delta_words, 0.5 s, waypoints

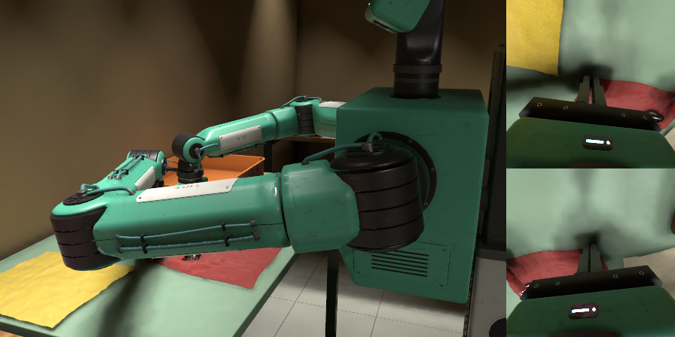R -165 476 1219, -1 100 0, 38 0 93, 2. L -237 476 1040, -1 100 0, 37 0 93, 6. Base. Camera 489, 0 26 97, 100 1 0

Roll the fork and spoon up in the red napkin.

R right 5 up 5 near 1 tipaway 1 ccw 1 tipleft 3 open 2 L right 5 up 6 near 2 tipaway 1 tipleft 2 close 1 B500500500
